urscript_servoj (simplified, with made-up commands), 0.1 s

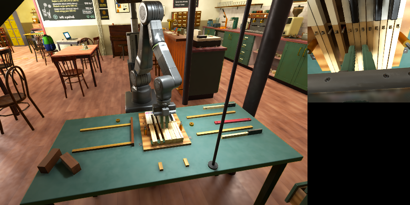R joints -21 32 106 -5 36 25, 479 80 810, 13 0 -99, 0 100 0, 13. Torso joints 355. Base. Camera 1131 -67 1323, -86 13 -49, 16 99 -3
servoj([-0.3665, 0.5500, 1.8501, -0.0838, 0.6221, 0.4318])
rq_move(224)
set_torso([0.355])
set_base([0.000, 0.000, 0.0000])

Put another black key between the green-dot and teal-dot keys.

rq_move(199)
